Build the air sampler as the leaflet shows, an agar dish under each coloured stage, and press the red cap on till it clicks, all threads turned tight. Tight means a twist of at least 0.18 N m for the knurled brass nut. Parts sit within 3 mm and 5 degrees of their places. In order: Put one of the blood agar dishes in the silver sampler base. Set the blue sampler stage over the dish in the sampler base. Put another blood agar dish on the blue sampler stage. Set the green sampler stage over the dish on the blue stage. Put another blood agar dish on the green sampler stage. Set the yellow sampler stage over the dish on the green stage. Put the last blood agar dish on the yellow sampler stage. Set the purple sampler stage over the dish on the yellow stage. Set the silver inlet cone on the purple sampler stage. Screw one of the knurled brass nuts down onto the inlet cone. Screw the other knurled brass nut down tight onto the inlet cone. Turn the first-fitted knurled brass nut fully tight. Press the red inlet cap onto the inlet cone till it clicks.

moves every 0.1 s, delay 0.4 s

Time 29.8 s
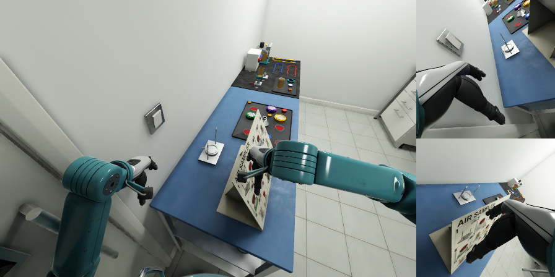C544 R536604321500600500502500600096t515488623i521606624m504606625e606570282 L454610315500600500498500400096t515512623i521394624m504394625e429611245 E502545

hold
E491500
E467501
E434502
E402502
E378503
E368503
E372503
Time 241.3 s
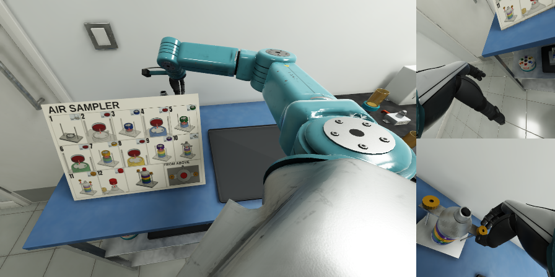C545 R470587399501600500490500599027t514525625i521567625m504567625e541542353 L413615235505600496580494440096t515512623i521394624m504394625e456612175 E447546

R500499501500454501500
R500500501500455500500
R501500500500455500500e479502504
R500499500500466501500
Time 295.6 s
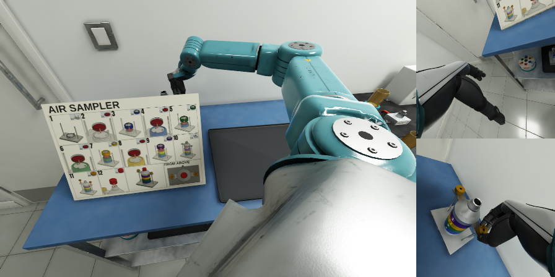C545 R471589398500600500441500581017t512531624i521563625m504562625e554538352 L413615235505600496580494440096t515512623i521394624m504394625e456612175 E447546

Rt511528489m500490496
hold
hold
R503500501500512500500
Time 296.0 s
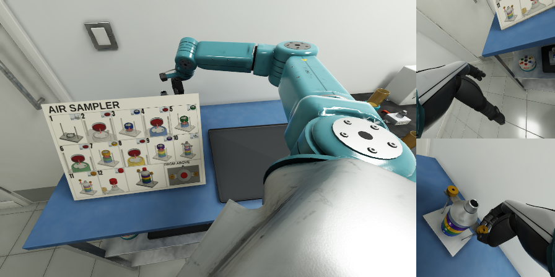C545 R471589398500600500458500591017t512531624i521563625m504563625e551538352 L413615235505600496580494440096t515512623i521394624m504394625e456612175 E447546

R503500501500521500500
R503500501500517499500
hold
R503500501t512528489
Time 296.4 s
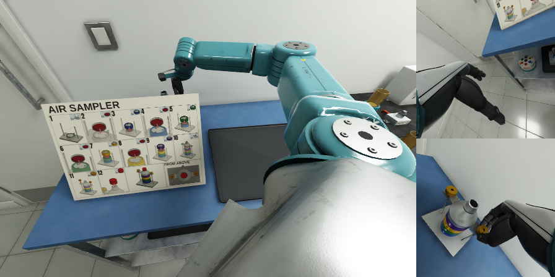C545 R471589398500600500459500591017t513531624i521563625m504563625e551538352 L413615235505600496580494440096t515512623i521394624m504394625e456612175 E447546

R502500501500501500500
R500500500t509529488i499481493m500495498
hold
hold
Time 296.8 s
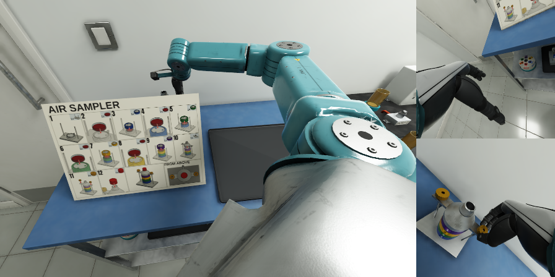C545 R471589398500600500478500597017t513531624i521563625m504562625e547538353 L413615235505600496580494440096t515512623i521394624m504394625e456612175 E447546

hold
R499500500500508500500t507528489
R499500500500514500500
R499500500500511500500
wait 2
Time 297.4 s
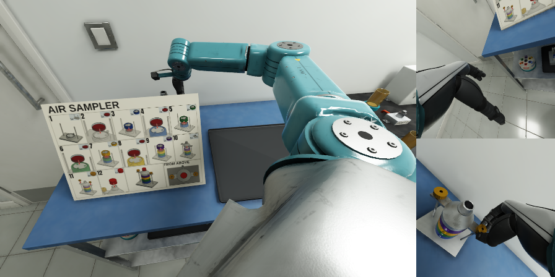C545 R471589399500600500478500598016t516531624i520564625m504559624e547538353 L413615235505600496580494440096t515512623i521394624m504394625e456612175 E447546

hold
hold
R500500500500500500500t506515496i500490497m500497499
R500500500500499500500t501500500i500499500m500499500
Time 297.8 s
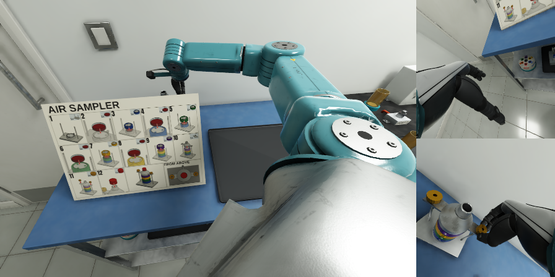C545 R471588399500600500491500600016t513531624i520564625m504560624e544538353 L413615235505600496580494440096t515512623i521394624m504394625e456612175 E447546

R500500500500498500500t500499500i500501500m500501500
R500500500500495500500t500499500i499502500m500502500
R500501500500487500500t501499500i499502500m500503500
R500501500500478500500t501498500i500503500m500503500
R500500500500471500500t501497500i500503500m500503500e519497497
R501500501500466500500i500501500
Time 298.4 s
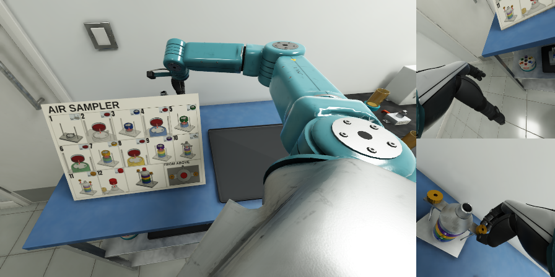C545 R471588399500600500489500599020t513529624i521565625m503561625e545538353 L413615235505600496580494440096t515512623i521394624m504394625e456612175 E447546

R500499501499464500500i500499500m500503501
R500501500499465500500t501500500
R500500500500478500500i501499500
R500500501501492500500m501501500
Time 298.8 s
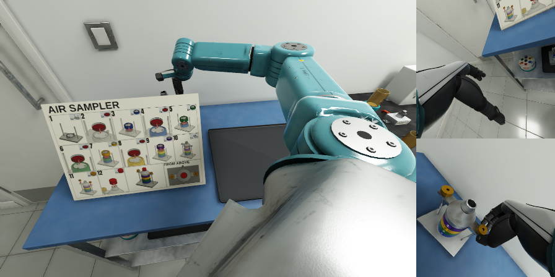C545 R471589398500600500460500592025t513526624i520568625m503564624e551538352 L413615235505600496580494440096t515512623i521394624m504394625e456612174 E447546

R500500500
R500500500500500500500t501500500
hold
hold
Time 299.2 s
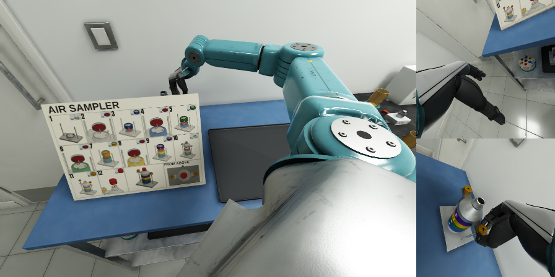C545 R471589399500600500424500565027t514525624i521568625m503567625e555538351 L413615235505600496580494440096t515512623i521394624m504394625e456612174 E447546

Rt500505500i500495500m500495500
hold
Rt500505500i500494500m500495500
Rt500499500i500500499m500495500
Rt501506498i500495498m500499499
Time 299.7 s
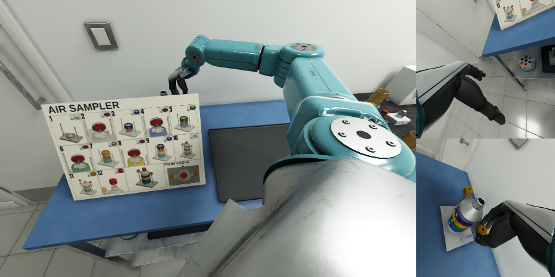C545 R471589399500600500423500564027t515526624i521567625m504567625e555538352 L413615235505600496580494440096t515512623i521394624m504394625e456612174 E447546

Rt502517495i499488496m500496498
Rt502522493i499485496m500495497
Rt502520494
hold
Rt502520493i499485495
Rt502521493m500495498
Ri499484495
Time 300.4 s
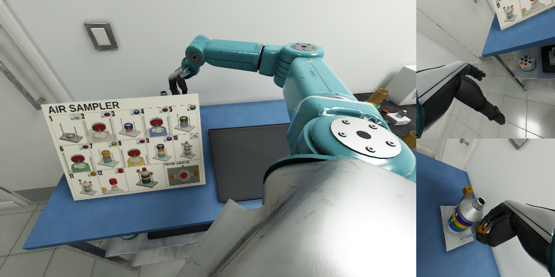C545 R471589399500600500423500564018t515530624i522564626m504561624e555538352 L413615235505600496580494440096t515512623i521394624m504394625e456612174 E447546

Rt502522492i499484494
R500500500500506500500i499483494
R500500500500517500500t503523492m501494498
R500500500500519500500t503524491i498482493
R500500500500511500500t505526491i498481493
Rt506523492i498484494
Rt507524491i498483494
Rt508527490i498481493m500493497
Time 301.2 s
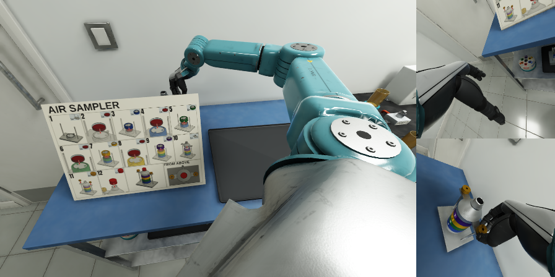C545 R471589399500600500431500573017t514530624i522563626m504561624e554538352 L413615235505600496580494440096t515512623i521394624m504394625e456612174 E447546

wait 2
R501500500500512500500
R501500500500522500500
R500500500500517500500
Rt511527489
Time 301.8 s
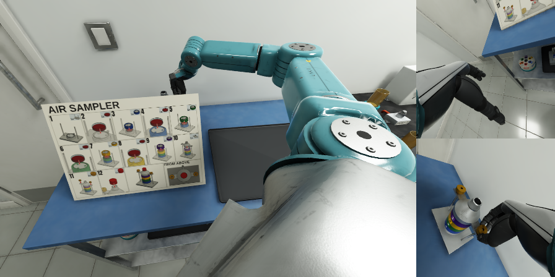C545 R471589399500600500438500579017t512531624i521563625m504561625e554538352 L413615235505600496580494440096t515512623i521394624m504394625e456612175 E447546

hold
hold
Rt514527489
hold
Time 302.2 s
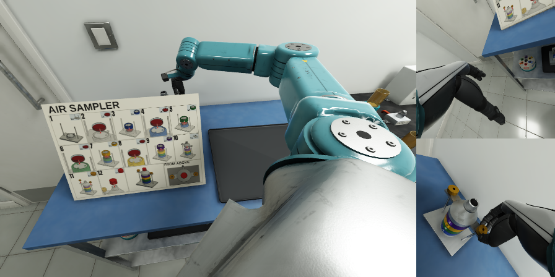C545 R471589399500600500455500589016t509531624i522563625m504561625e552538352 L413615235505600496580494440096t515512623i521394624m504394625e456612174 E447546

hold
R500500500500512500500
R500500500500522500500e487496502
R500500500500517499500t515527489i498480492
R501500501500507499500
hold
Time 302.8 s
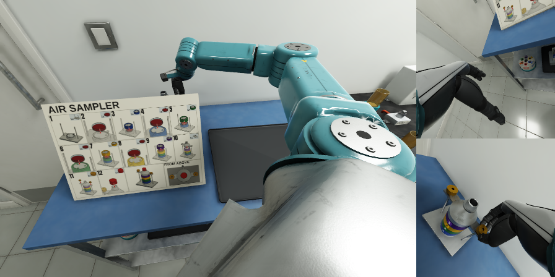C545 R471589399500600500456500590016t510531624i522563626m504561625e552538352 L413615235505600496580494440096t515512623i521394624m504394625e456612174 E447546

hold
hold
Rt508521493i498484495m501494498
Rt503507498i499495498m500498499
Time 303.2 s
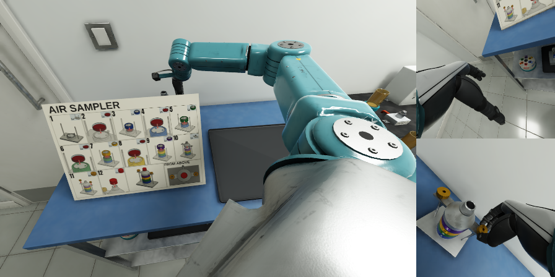C545 R471589399500600500475500597017t514531624i522563626m504562625e548537353 L413615235505600496580494440096t515512623i521394624m504394625e456612175 E447546

Rt499500500i501500500m500502501
R499500500t499499500i500501500m500503501
Rt500499500i500501500m500503500
Rt500498500i500502500m500503500
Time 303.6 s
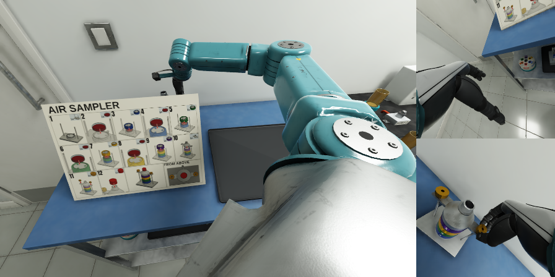C545 R471589399500600500475500597017t515530624i522564626m504560624e548537353 L413615235505600496580494440096t515512623i521394624m504394625e456612174 E447546

Rt501495500i500505500m500506500
Rt501493500i499506500m500507501
Rt501496500i499504499m500505500
Rm500503500
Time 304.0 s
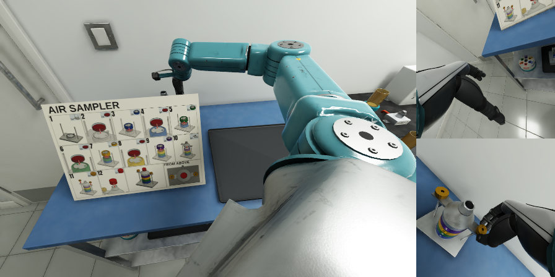C545 R471589399500600500476500597022t514528624i523566626m504563625e548537353 L413615235505600496580494440096t515512623i521394624m504394625e456612174 E447546

R500498500i499500500
R500491500
R500481500
R498473499
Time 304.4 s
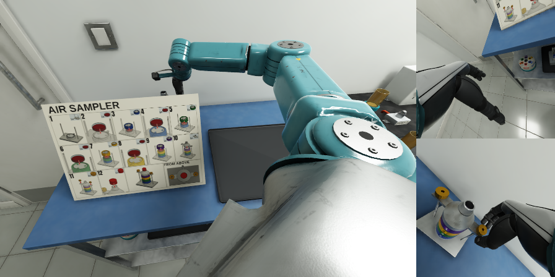C545 R471589399500600500476500597034t515522624i522571625m504570625e548537353 L413615235505600496580494440096t515512623i521394624m504394625e456612174 E447546

R493470498
R479471497500495500500
R464475494500490500500
R454483492500487500500
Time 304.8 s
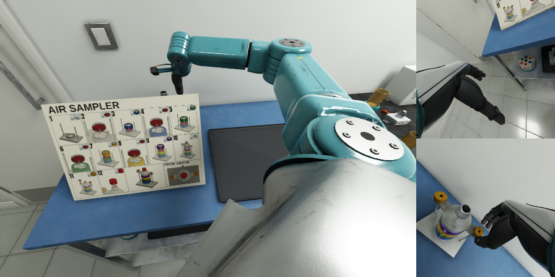C545 R471583399500600500476500597034t515522624i521571626m504571625e548536353 L413615235505600496580494440096t515512623i521394624m504394625e456612174 E447546

R450493491500485500500
R455507493500485500500e466499498
R464520494500487500500t500501500e473504498
R477527496500490500500e486510498
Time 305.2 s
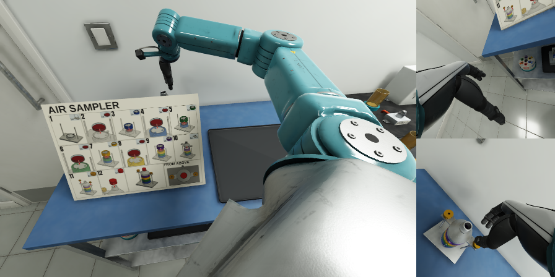C545 R460572397500600500466500594034t515522624i521571626m504571625e541533353 L413615235505600496580494440096t515512623i521394624m504394625e456612174 E447546

R488528498500493501500e493512500
R496521500500496501500
R499514500
R500506500
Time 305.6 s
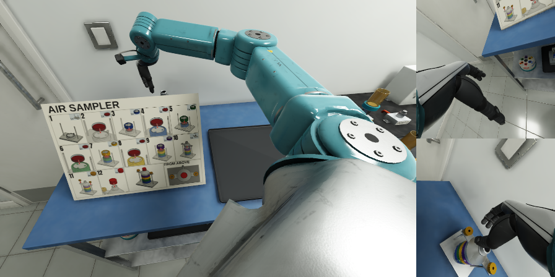C545 R443576393501600500448501585034t515523624i521571626m504571625e526532352 L413615235505600496580494440096t515512623i521394624m504394625e456612175 E447546

hold
hold
hold
hold
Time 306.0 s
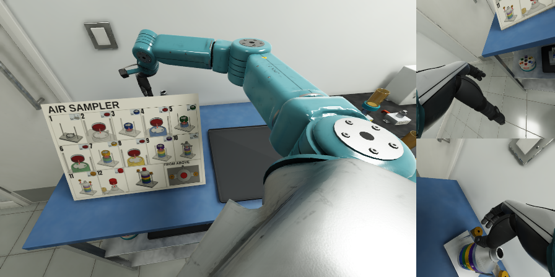C545 R441584393500600499444501583033t515523624i521571626m504571625e525536352 L413615235505600496580494440096t515512623i521394624m504394625e456612174 E447546

R500506500t500502500i500498500m500499500
R500511500t501508499i500494499m500497500
R500511500t500503500i500498500m500499500
R500508500501497500500t500499500m500499500
R500504500501484500500
R501502501500470500500
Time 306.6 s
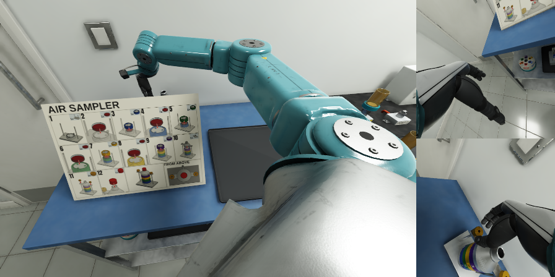C545 R441585393500600500444500583032t515523624i521571626m504571625e525537352 L413615235505600496580494440096t515512623i521394624m504394625e456612175 E447546

R501500501499462500500
R500500501500461500500
R499500500500461500500
R499500500500463500500
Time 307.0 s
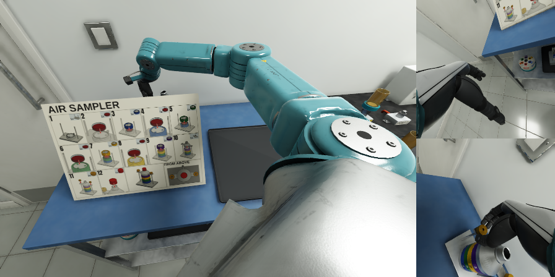C545 R441588393500600500436500577028t515525624i521568625m504569625e526539352 L413615235505600496580494440096t515512623i521394624m504394625e456612175 E447546

R500500500500476501500
hold
R500500499501498500500
R500500500
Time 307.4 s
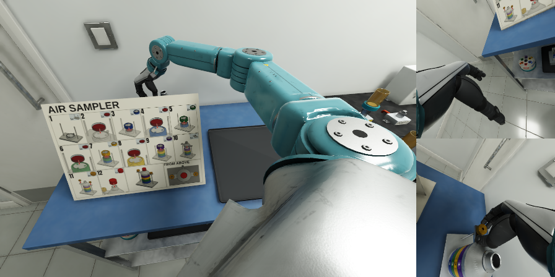C545 R441589393501600500405501531029t515525624i521568626m504569625e526541352 L413615235505600496580494440096t515512623i521394624m504394625e456612175 E447546

hold
Rt500502500i500497500m500497500
Rt500507500i500494500m500492500
Rt500510500m500495500
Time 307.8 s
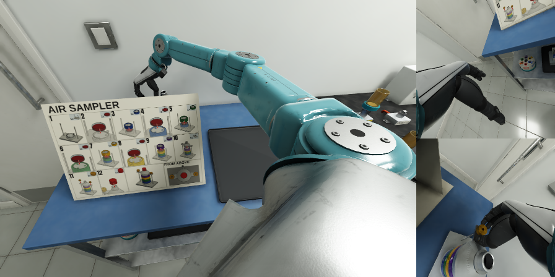C545 R440588393500600500401500510029t515525624i521568626m504569625e522543352 L413615235505600496580494440096t515512623i521394624m504394625e456612175 E447546

Rt500504500i500499500m500495500
Rt500503499i500495499m500499500
Rt501514495i500488496m500495498
Rt503524491i499482493m501492496
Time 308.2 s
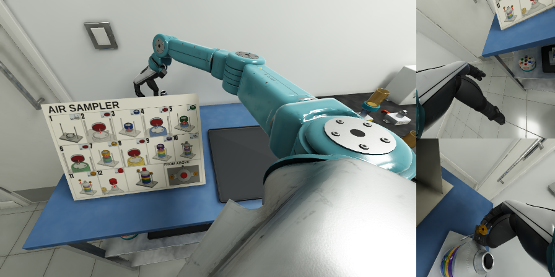C545 R440588393500600500401500510024t515527624i521566626m504565625e522543352 L413615235505600496580494440096t515512623i521394624m504394625e456612175 E447546

Rt502519493i499485495m501494497
Rm500496498
Rt502518494
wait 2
R500500500500512499500e508494502
R500500500500521499500
R501499500500516500500
